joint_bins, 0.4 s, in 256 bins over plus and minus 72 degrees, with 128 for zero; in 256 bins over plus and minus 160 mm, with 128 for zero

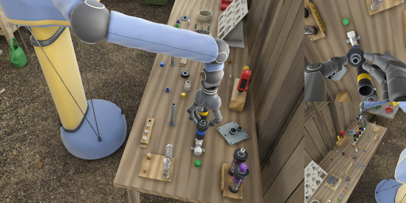R joints 90 54 -110 78 -70 3 -41, 825 -560 158, 1 0 -100, -91 42 -1, 38, tips 0 -30 176, 15 31 177, -15 30 178. Torso joints 870. Base. Camera 720 -1338 1019, -11 70 -70, 99 16 0

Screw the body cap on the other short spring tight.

122 129 138 127 124 123 200 37 128 128 128 128 128 128 128 128 128 131 128 128 128
